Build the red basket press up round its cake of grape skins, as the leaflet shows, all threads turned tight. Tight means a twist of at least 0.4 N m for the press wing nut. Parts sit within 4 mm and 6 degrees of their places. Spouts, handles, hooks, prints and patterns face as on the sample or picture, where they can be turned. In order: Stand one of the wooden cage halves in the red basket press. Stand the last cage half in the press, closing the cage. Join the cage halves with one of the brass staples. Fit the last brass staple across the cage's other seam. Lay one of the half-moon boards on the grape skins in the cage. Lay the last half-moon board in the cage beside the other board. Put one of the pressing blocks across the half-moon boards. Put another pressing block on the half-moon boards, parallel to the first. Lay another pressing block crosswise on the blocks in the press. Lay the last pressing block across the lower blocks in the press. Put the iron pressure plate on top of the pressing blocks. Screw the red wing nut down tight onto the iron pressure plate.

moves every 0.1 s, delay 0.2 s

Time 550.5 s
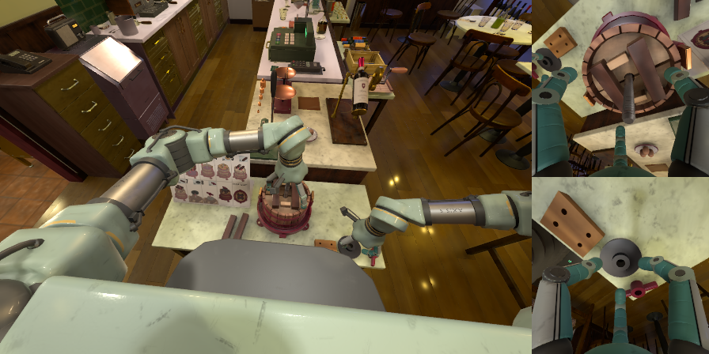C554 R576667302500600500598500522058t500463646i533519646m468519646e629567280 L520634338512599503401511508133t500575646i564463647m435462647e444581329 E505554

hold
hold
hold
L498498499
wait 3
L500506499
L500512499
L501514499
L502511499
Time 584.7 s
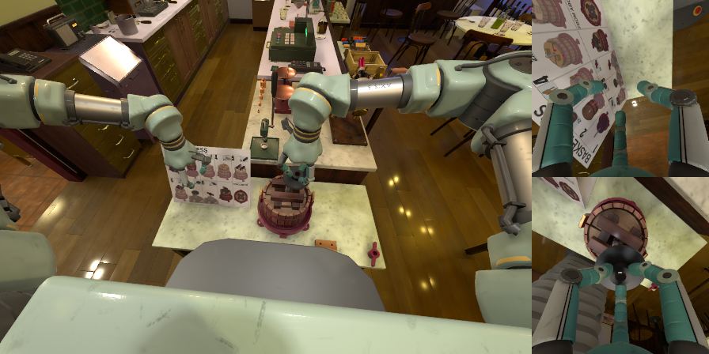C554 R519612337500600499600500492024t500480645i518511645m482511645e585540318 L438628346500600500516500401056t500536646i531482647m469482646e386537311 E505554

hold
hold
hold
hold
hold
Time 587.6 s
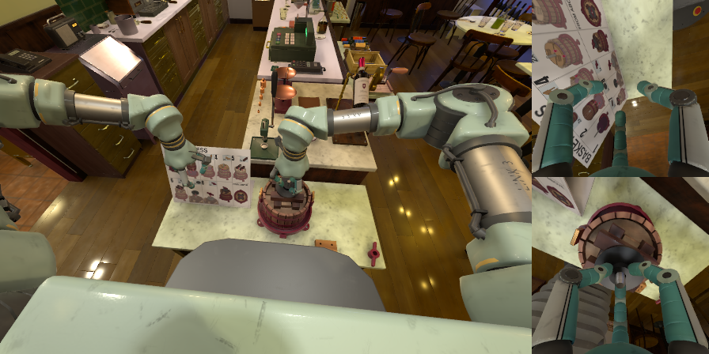C554 R518630338500600501600500490025t500480645i518511645m482510645e583551319 L438628346500600500516500401056t500536646i531482647m469482646e386537311 E505554

R500498498
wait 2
R501499499t500523488i474482481m526482482
R501498499t500508497i490493496m510493496
Rt500499500i501500500m499500500
R501496499t500498500i502501500m498501500
R501489498t500497499i502501499m498502499
R502480497500501500500t500497499i503502499m497502499
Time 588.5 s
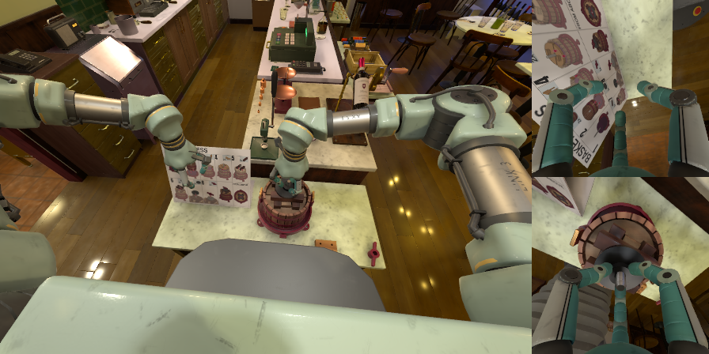C554 R517630338500600501600501490028t500478646i519511646m481511646e583551319 L438628346500600500516500401056t500536646i531482647m469482646e386537311 E505554

R507469489500503500500t500487500i511506500m489506500
R513465480500507500500t500488501i511506501m490506501
R524478467500512500500m492505501
R533497458500516500500m496502501
R543515456499521500500
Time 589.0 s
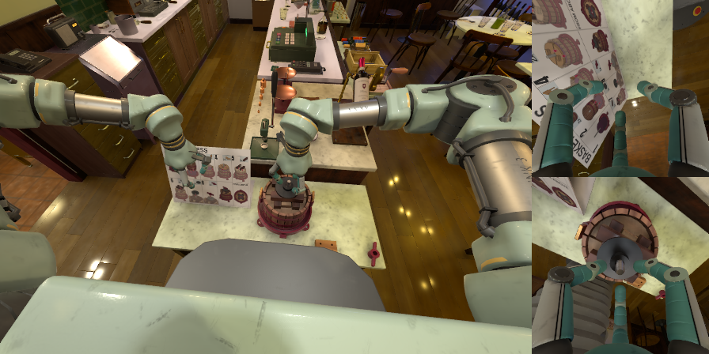C554 R521620333500600501599501484053t500465646i530517646m470517646e588544317 L438628346500600500516500401056t500536646i531482647m469482646e386537311 E505554

R549524459499524500500
R553528464499526500500
R556529468500527500500
R557530471500528500500
R558529473500528500500
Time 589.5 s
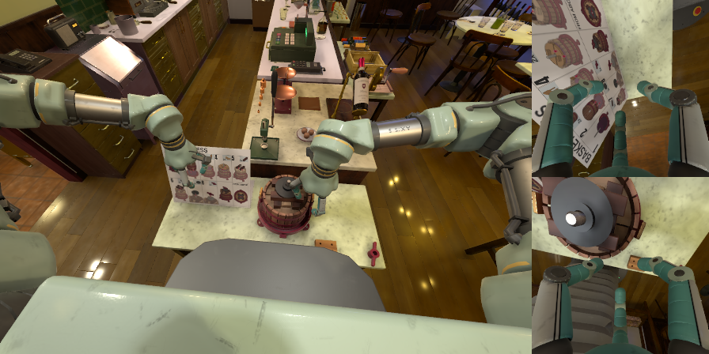C554 R537627319500600500590500457056t500464646i531518646m469518646e607552307 L438628346500600500516500401056t500536646i531482647m469482646e386537311 E505554

R559530475500528500500
R560529476500528500500
R560529477500529500500
R560529477500529500500
R560529477500529500500
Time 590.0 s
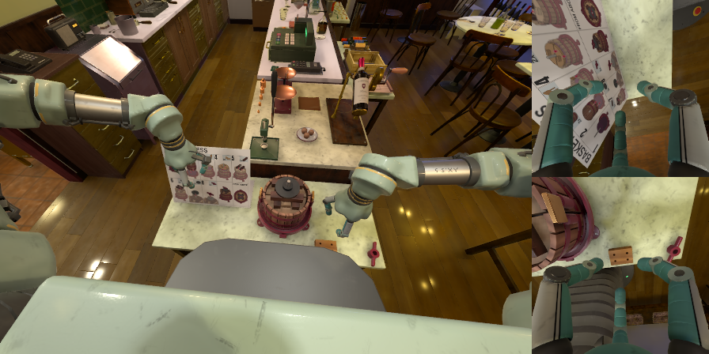C554 R560640309499600501567501426056t500464646i531518646m469518646e627561286 L438628346500600500516500401056t500536646i531482647m469482646e385537312 E505554

R559530477500529499500
R558532477500528499500
R555534478500527499500
R547537481500522500500
R537539486500517500500e505508479
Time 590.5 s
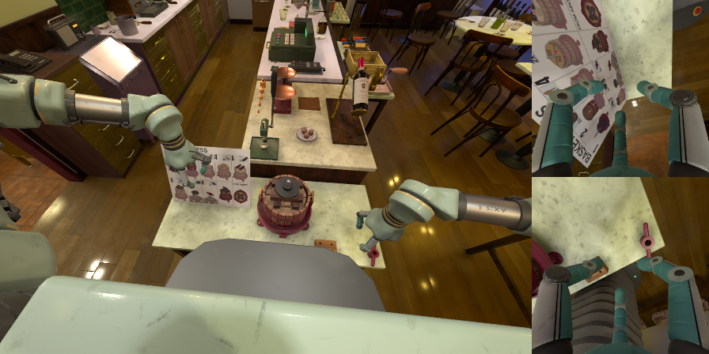C553 R584652300500600500532500405056t500464646i531518646m469518646e638565262 L438628346500600500516500401056t500536646i531482647m469482646e385537312 E505554

R523535491500511500500e500509493
R511527495
R503516498
hold
hold
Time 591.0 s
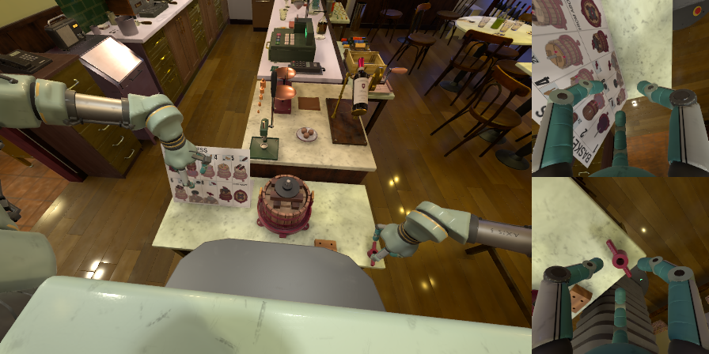C553 R596666296500600500513500401056t500464646i531518646m469518646e639568257 L438628347499600500516500401056t500536646i531482647m469482646e385537312 E505554

hold
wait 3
R498498500
hold
hold
R499499499
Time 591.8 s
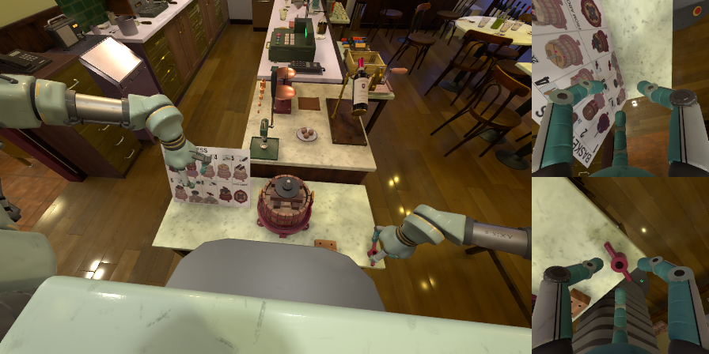C553 R596668296500600500513500401056t500464646i531518646m469518646e639568257 L438628347499600500516500401056t500536646i531482647m469482646e385537312 E505554

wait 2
R499505499t500504500i496498500m504498500
R499511499
R499519499t500504500m504498500
R500523500t500504500i497498500m504498500
R500522500t500504500i497498500m504498500
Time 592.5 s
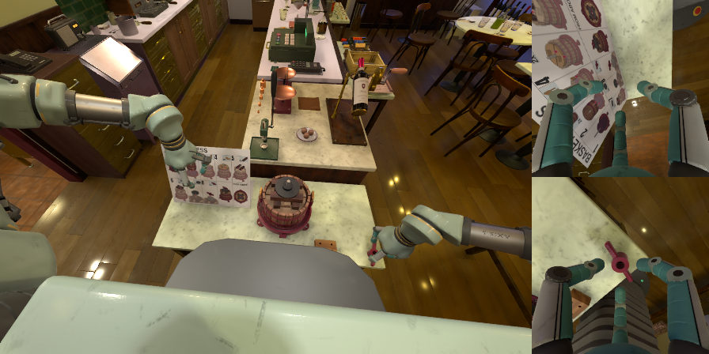C553 R595670296500600500513500401049t500467646i528517646m472516646e638570258 L438628347500600500516500401056t500536646i531482647m469482646e385537312 E505554

R500517500t500504500i497498500m504498500
R499510499t500504500i497498500m504498500
Rt500504500i497498500m504498500
Rt500504500i497498500m504498500
Rt500504500i497498500m504498500
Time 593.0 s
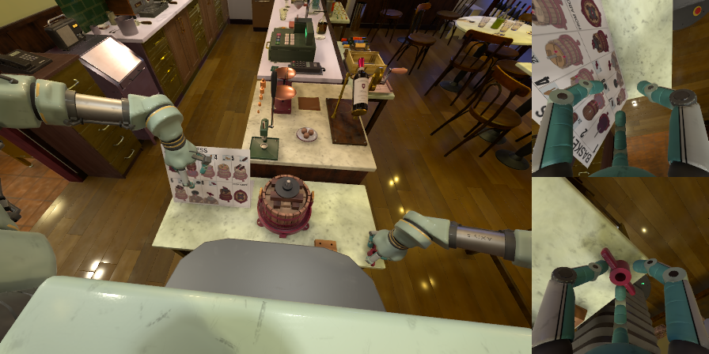C554 R595678296500600500513500401038t500473646i524514646m477514646e637574260 L438628347499600500516500401056t500536646i531482647m469482646e385537312 E505554

Rt500504500i497498500m504497500
Rt500504500i497498500m504497500
Rt500504500i497498500m504497500
Rt500499500i501501500m502499500
Rt500511495i486492493m515492492
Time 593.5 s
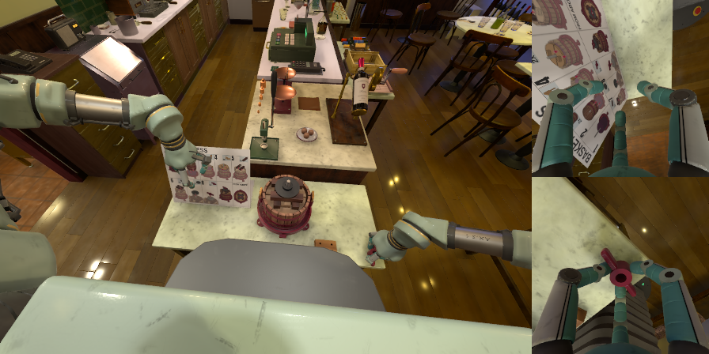C554 R595678296500600500513500401028t500478647i521512647m482511647e637574260 L438628347500600500516500401056t500536646i531482647m469482646e385537312 E505554

Rt500523488i472484482m528484480
Rt500531481i463479471m536479469
Rm534479471
R499494500i465479473
R498486500500499500500m533479472
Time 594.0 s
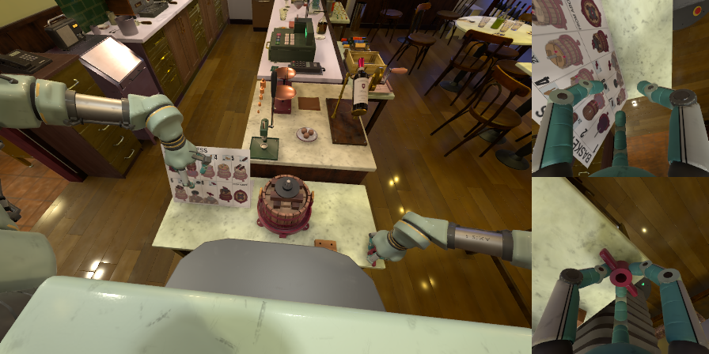C554 R595678296500600500513500401023t500481645i519511645m485510645e636574260 L438628346499600500516500401056t500536646i531482647m469482646e385537312 E505554

R492474503500497500500
R483463508500493500500
R472455514500489500500
R462452520500486500500e492485531
R454453523500483500500
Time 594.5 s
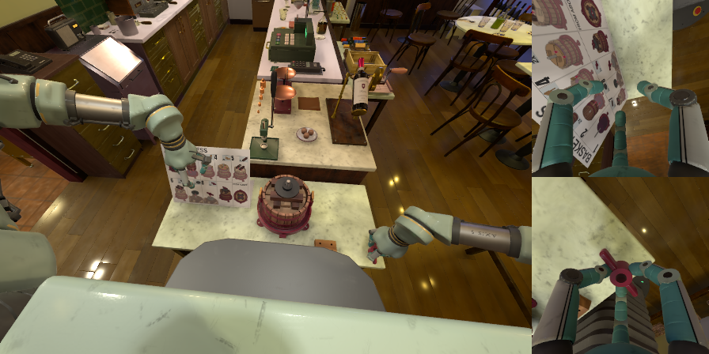C553 R591669298500600500519500402023t500481645i519511645m485510645e637571261 L438628347499600500516500401056t500536646i531482647m469482646e385537312 E505554

R450456525500481500500
R448457526500480500500
R448458526500481500500
R448458526500481500500m532478472
R448458526500481500500
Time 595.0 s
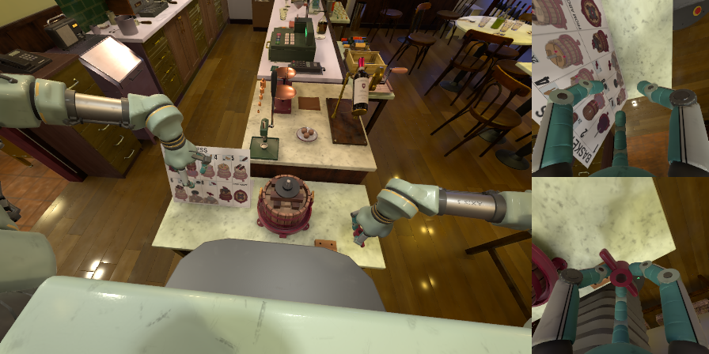C554 R572651308500600500542500409023t500481645i519511645m485510645e630565279 L438628346499600500516500401056t500536646i531482647m469482646e385537312 E505554

R448458526500480500500
R448458526500480500500
R448458526500480500500
R448458526500481500500
R448458526501481500500e454471539
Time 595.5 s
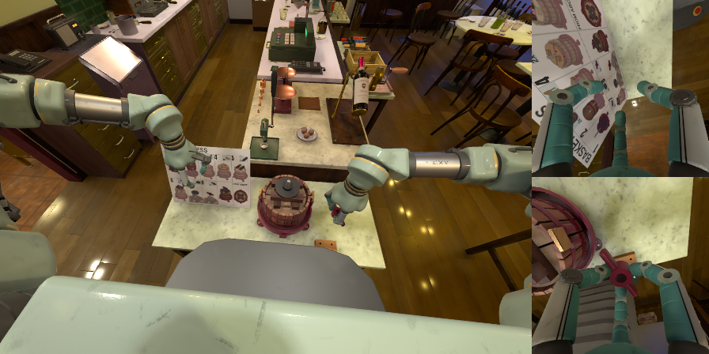C554 R551635319500600500566500424023t500481645i518511645m485510645e616558298 L438628346499600500516500401056t500536646i531482647m469482646e385537311 E505554

R449458526501481500500e452469535 Le502502502
R449459526500480500500
R448460526500480501500
R450467525500481501500
R454478522501483501500i466478473m532477473
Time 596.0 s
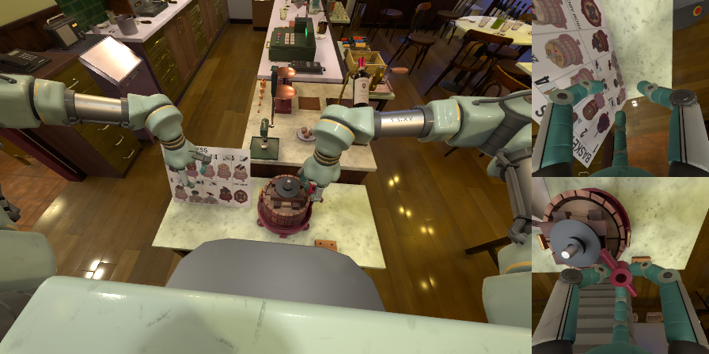C554 R531619330500600500584500445023t500481645i518511645m485510645e597546313 L438628346500600500516500401056t500536646i531482647m469482646e385537311 E505554

R465491517501487500500
R479503510501492500500
R491507504500496500500
R498506500
hold
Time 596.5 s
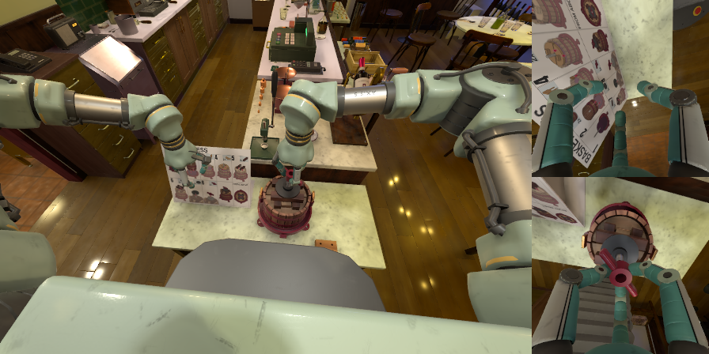C554 R518616337500600500592500460023t500480645i518511645m485509645e584543318 L438628346500600500516500401056t500536646i531482647m469482646e386537311 E505554

hold
hold
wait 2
R502498499
hold
hold
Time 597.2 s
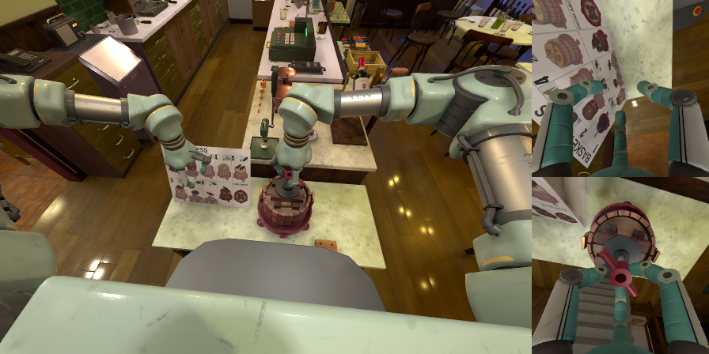C554 R517617337500600500592500461023t500480645i518511645m485509645e584543318 L438628346500600500516500401056t500536646i531482647m469482646e386537311 E505554

hold
hold
R501501499501500501500
R501504498502500501500i467477473m531477473
R501507498
R501507498
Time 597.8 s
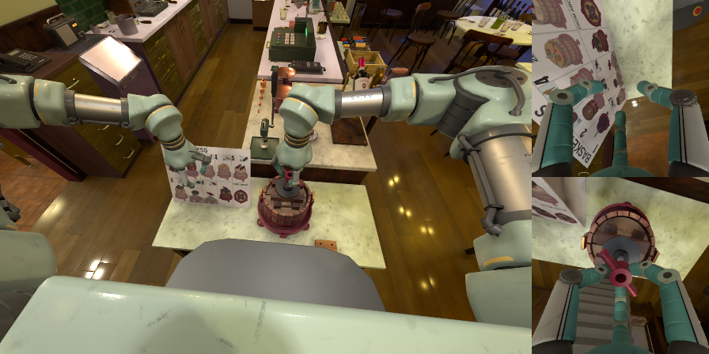C554 R517617337499600501592501461023t500480645i518511645m485509645e584544318 L438628346500600500516500401056t500536646i531482647m469482646e386537311 E505554

R501507499
R501506499501502501500
R501504499501511501500
R501502499501524500500
R500500499500541500500
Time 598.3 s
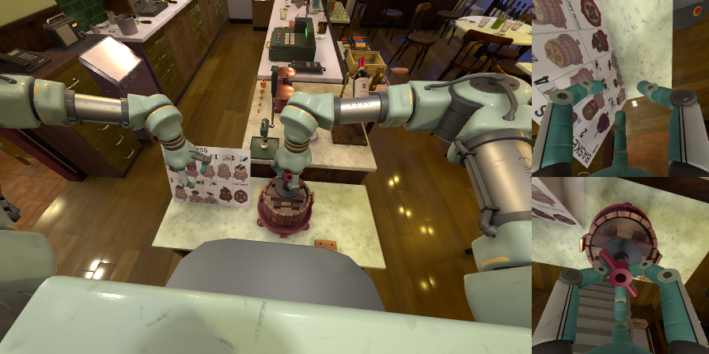C554 R517621337499600502591502458023t500480645i519511645m485509645e585547318 L438628346500600500516500401056t500536646i531482647m469482646e386537311 E505554

R500499499500555500500
R500498500500563500500
R500498500500565500500
R500498500500562500500
R500499500501559500500
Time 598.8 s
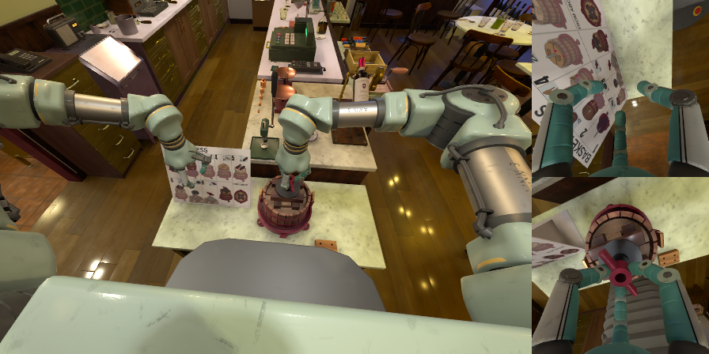C554 R517621338500600502542502409023t500480645i519510645m485509645e584552318 L438628346500600500516500401056t500536646i531482647m469482646e386537311 E505554

R501500500501555500500
R501501500501553500500
R501501500500555500500m530477474
R502501500500557500500
R502501500500544500500
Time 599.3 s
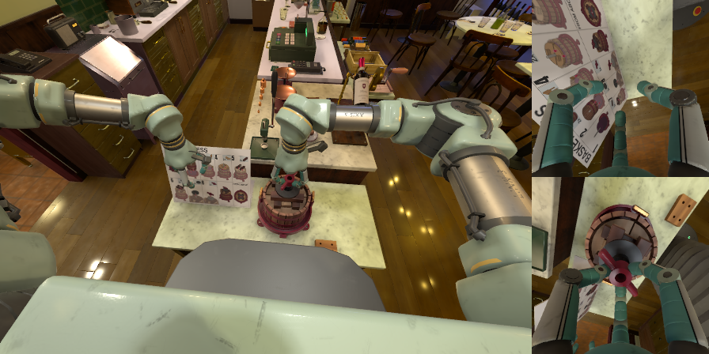C554 R517622338502600502466502406023t500480645i519510645m485509645e584558318 L438628346500600500516500401056t500536646i531482647m469482646e386537311 E505554

hold
hold
hold
hold
hold
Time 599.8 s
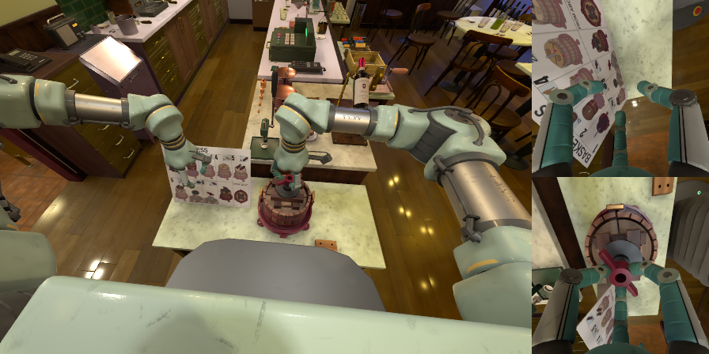C554 R517622338503600501433502426023t500480645i519510645m485509645e583561318 L438628346500600500516500401056t500536646i531482647m469482646e386537312 E505554

R502499498500500502500t500516492i481488489m517487490
R502497497499500503500t500499500i499500500m501500500
R501496494t500499500i501501500m499501500
R498497492t500498500i502501500m498501500
R496497488t500497500i502501500m498501500
R496498484t500493500i507504500m491505500
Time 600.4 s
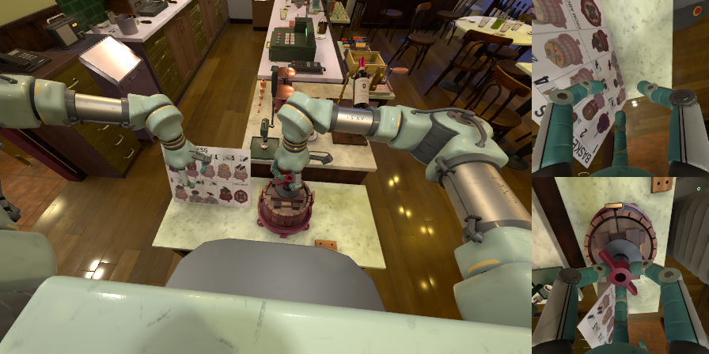C554 R517621338500600500432500426028t500477646i521511646m483510646e585561317 L438628346500600499516500401056t500536646i531482647m469482646e386537311 E505554

R498498479t500484499i514509501m481512500
R501499474t500475498i520512501m471519499
R504500468t500467497i524514501m464526497
R505500462t500467496i517510500m466525495
R497499461t500474496m485513498
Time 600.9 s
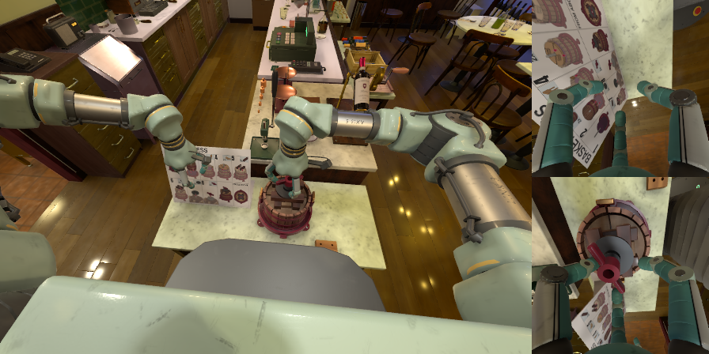C554 R516621331500600500433500426080t500450646i540523647m456522646e585562316 L438628346500600499516499401056t500536646i531482647m469482646e386537310 E505554

R483500464t500493499m502499501
R469500474t500502502m510495504
R461500488t500509503i501501500m509494503
R459499507t500512503
R464500524t500513503
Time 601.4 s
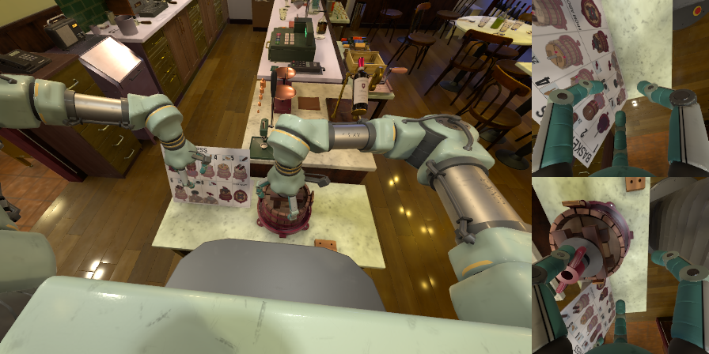C554 R509621319500600500432500427110t500429644i550528647m447531646e578565319 L438628346499600500516500401056t500536646i531482647m469482646e385537312 E505554

R480500537t500510502
R497500542t500508501
R518499537t500504500m501500500e512497498
R533499526
R541499508t500497500
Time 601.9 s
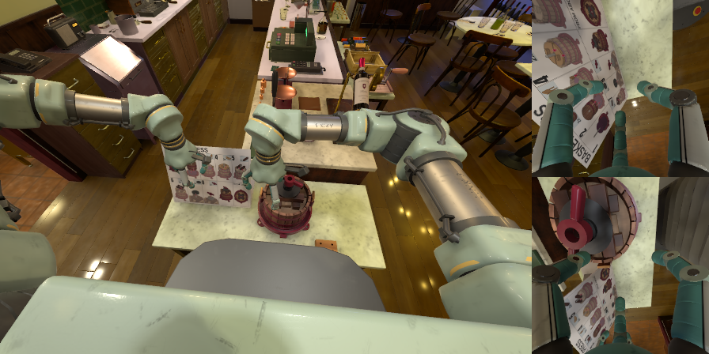C554 R502622332500600499432500426096t500447647i550529647m449529646e572563321 L438628346500600500516500401056t500536646i531482647m469482646e386537311 E505554

R542500491t500494500
R533500474t500493500
R520500463t500492500
R501500458t500493500
R485500460t500495500
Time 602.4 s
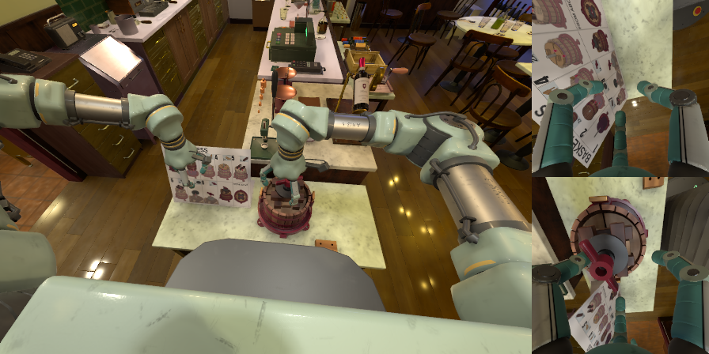C554 R515622329500600500433500426099t500443647i550529647m450529646e585564317 L438628346500600500516500401056t500536646i531482647m469482646e386537311 E505554

R470500471
R462500486t500502500
R461500505t500505500
R467500522t500507500
R481500535t500507500
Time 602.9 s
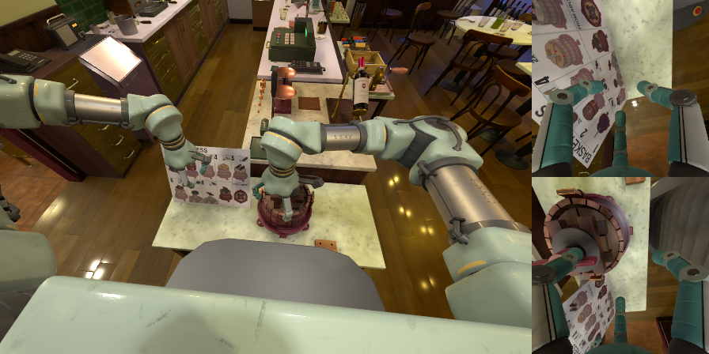C554 R505622321501600500432500426103t500436646i550529647m450529646e575566320 L438628346500600500516500401056t500536646i531482647m469482646e385537311 E505554

R498500540t500505500
R519499535
R534499524
R542499506t500497500
R541500489t500495500
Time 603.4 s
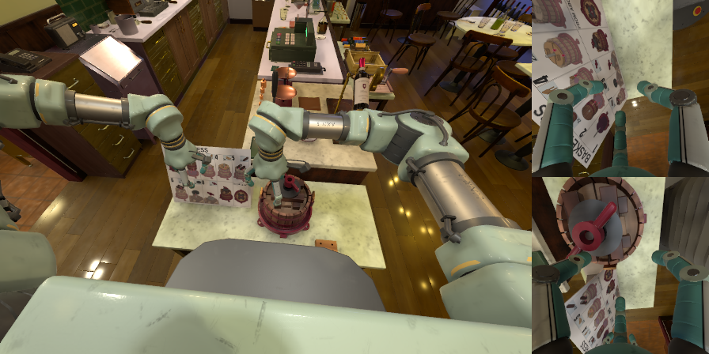C554 R505623334500600500433500426096t500447646i550529647m450529646e575564320 L438628346500600499516500401056t500536646i531482647m469482646e386537311 E505554

R531500472t500494500
R518500461t500493500
R500500457t500493500
R484500460
R469500473
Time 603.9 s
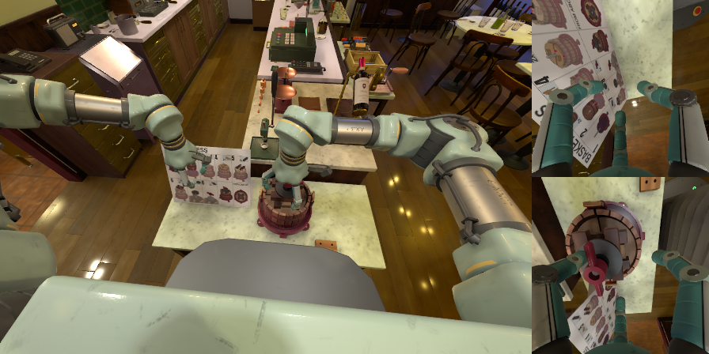C554 R515623326500600501433500426101t500439646i550529647m450529646e585564317 L438628346500600500516500401056t500536646i531482647m469482646e386537311 E505554

R461500488t500503501
R461500507t500506501
R468500523t500508501
R483500536t500507500
R500500540t500505500
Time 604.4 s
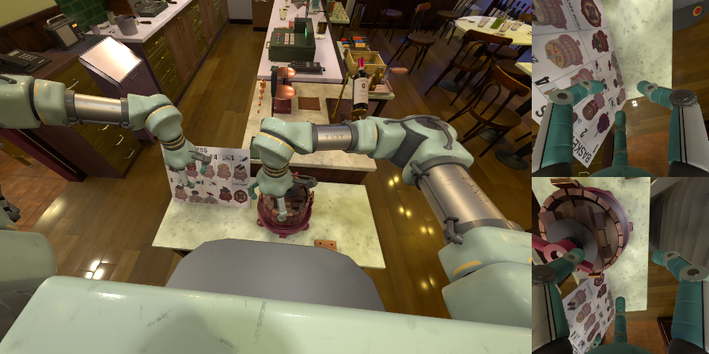C553 R502623323501600500432500427101t500439647i550529647m450529646e572566321 L438628346500600500516500401056t500536646i531482647m469482646e385537312 E505554

R520499534
R535499522t500498500e530500493
R542499504t500496500
R541500488t500494500
R531500477t500493500
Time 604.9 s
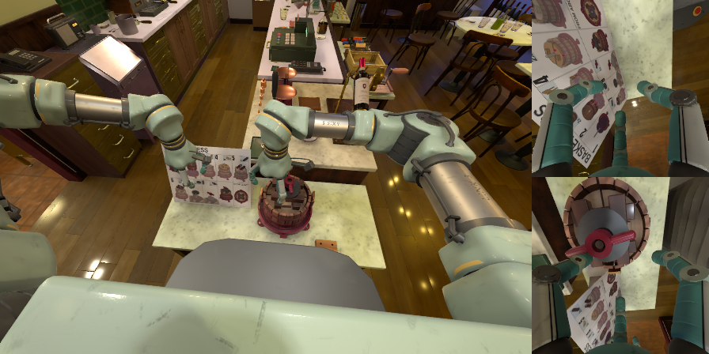C554 R509624335500600500433500426096t500447647i550529647m450529646e578564319 L438628346500600500516500401056t500536646i531482647m469482646e386537311 E505554

R520500475t500492500
R510500480t500493499
hold
hold
R502499496
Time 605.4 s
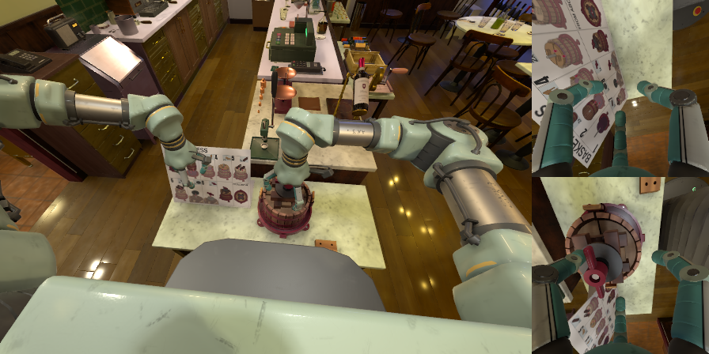C554 R516624328500600500433500426102t500439646i550529647m450529646e586566316 L438628346500600500516500401056t500536646i531482647m469482646e386537311 E505554

Rt500501500
Rt500502500
R501499493t500502501
R500499486t500502501
R493499478t500503501
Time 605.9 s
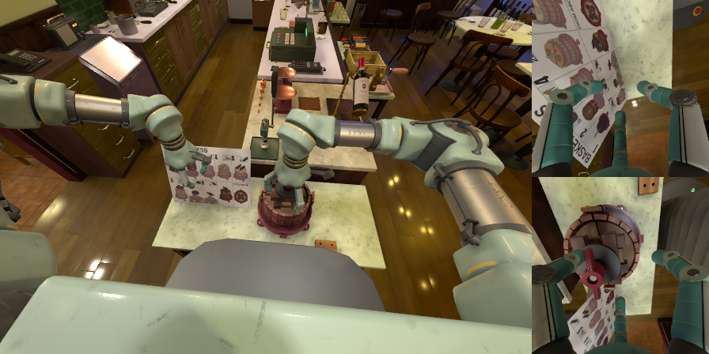C554 R517624328500600500433500426101t500439646i550529647m450529646e586566316 L438628346500600500516500401056t500536646i531482647m469482646e386537311 E505554

R484500472
R472500474
R463500484t500504500
R461500500t500505500
R464500516t500506500
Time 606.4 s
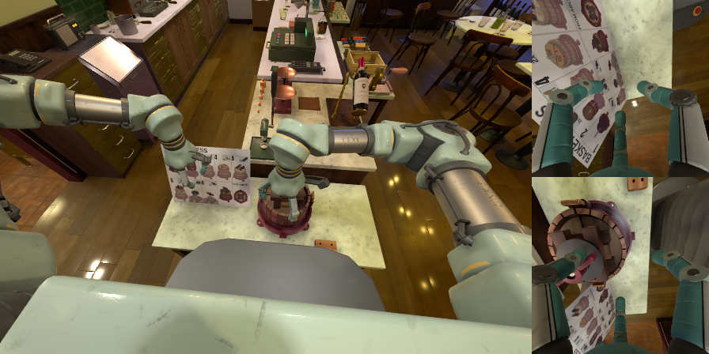C554 R509624320500600500433500426102t500439647i550529647m450529646e579567318 L438628346500600500516500401056t500536646i531482647m469482646e385537311 E505554

R475499529t500507500
R490499537t500507500
R508499538
R525499532t500499500
R534499520t500496500
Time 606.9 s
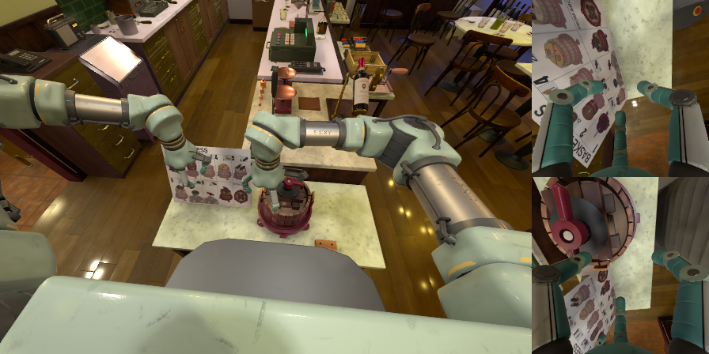C554 R501625330500600499433500426096t500448647i550529647m450529646e571566321 L438628346500600500516500401056t500536646i531482647m469482646e386537312 E505554

R536499507t500494500
R532500495t500493500
R525500488t500493499
R519500485t500492499
R514499484t500491499
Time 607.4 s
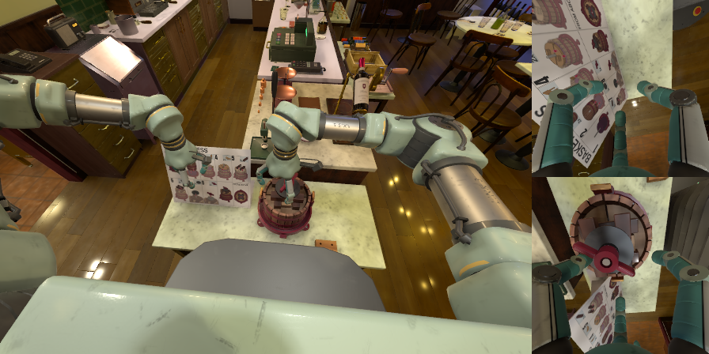C554 R513625334500600500433500426096t500447647i550529647m450529646e582565318 L438628346500600500516500401056t500536646i531482647m469482646e386537311 E505554

R511499485t500491500
R510499486t500491500
R510499487t500492500
hold
hold
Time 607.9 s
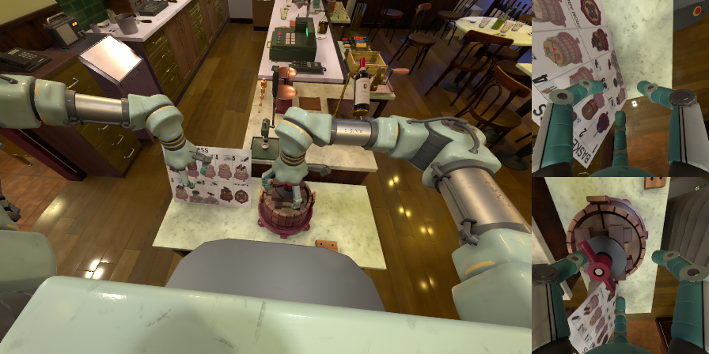C554 R515624330499600501435500424100t500442647i550529647m450529646e586565316 L439628346500600499516499401056t500536646i531482647m469482646e387537311 E505554

hold
Rt500495499
hold
R509500492t500496499
R509500488
R509500485
R509500485
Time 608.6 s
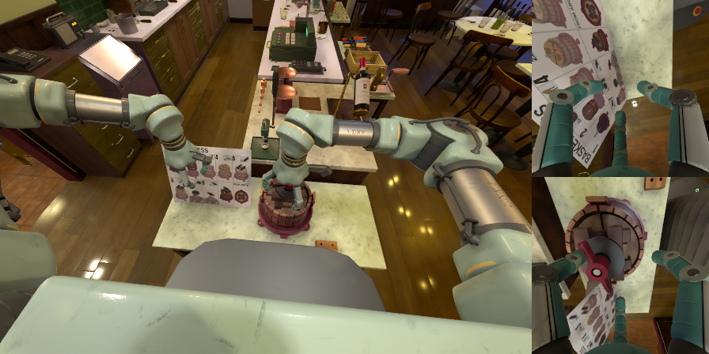C554 R515624329498600501437500423100t500441647i550529647m450529646e587565316 L439628346500600499516500401056t500536646i531482647m469482646e387537311 E505554

Rt500498499
Rt500501500
Rt500502500
Rt500503500
Rt500504500
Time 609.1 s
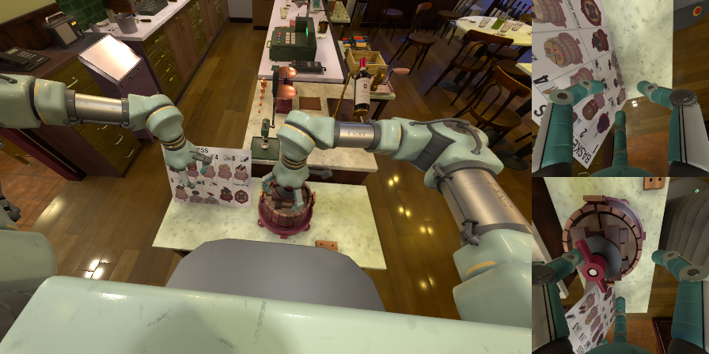C554 R515624328498600501438500422103t500437646i550529647m450529646e587566315 L439628345500600499516499401056t500536646i531482647m469482646e387537310 E505554

R509500492t500505500
R509500497t500506500
R507500502t500506500
R505499505t500506500
R501499507
R497499509
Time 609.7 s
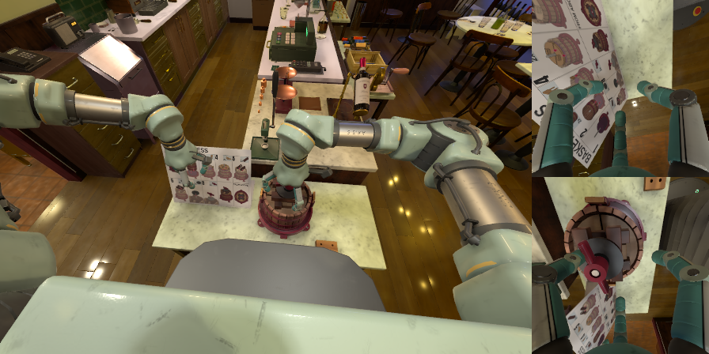C554 R516625329499600501437500423099t500443646i550529647m450529646e586565316 L439628346500600500516500401056t500536646i531482647m469482646e387537311 E505554

R495494508t500498500
R495485506t500497501
R506475501
R523466496t500498500
R543464492
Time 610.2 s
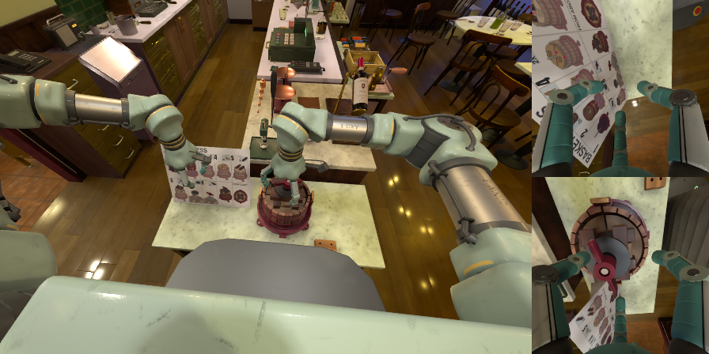C554 R514622333500600500433500426099t500443647i550529647m450529646e582563318 L438628346500600500516500401056t500536646i531482647m469482646e385537311 E505554

R559467489
R567472488
R571475488
R569476488
R567477488
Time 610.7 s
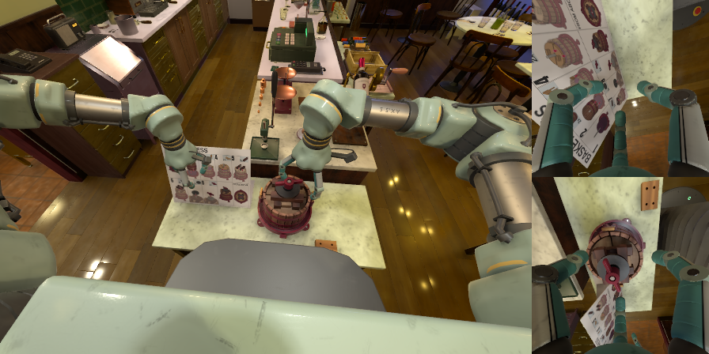C554 R532610331500600500433500426099t500442646i550529647m450529646e603553309 L438628346500600500516500401056t500536646i531482647m469482646e386537311 E505554

R559480489
R547484491
R531489493
R517494496
hold
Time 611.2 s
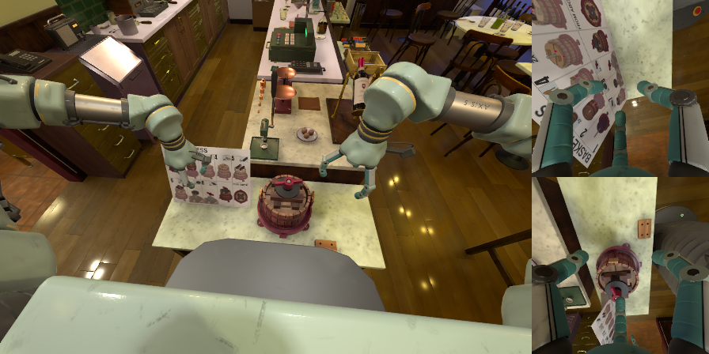C554 R556602327500600500433500426100t500442646i550529647m450529646e620548295 L438628346500600500516500401056t500536646i531482647m469482646e385537312 E505554

hold
hold
hold
hold
hold
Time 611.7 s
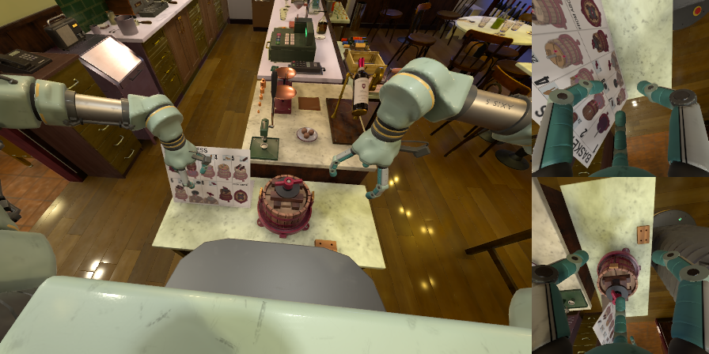C554 R559601326500600500433500426100t500442646i550529647m450529646e621547293 L438628346500600500516500401056t500536646i531482647m469482646e385537311 E505554

hold
hold
hold
L500499499
hold
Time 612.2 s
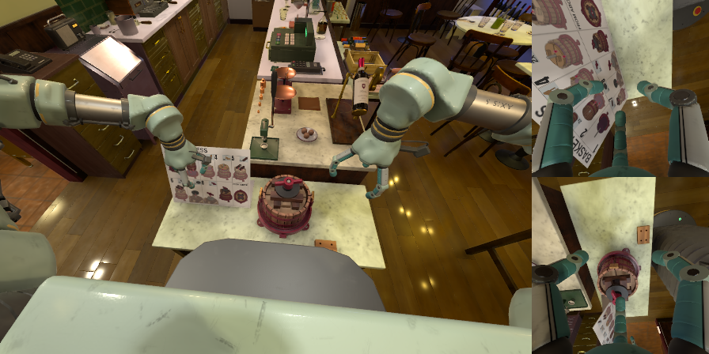C554 R559601326500600500433500426100t500442646i550529647m450529646e621547294 L438628346500600500516500401056t500536646i531482647m469482646e385537311 E505554

done
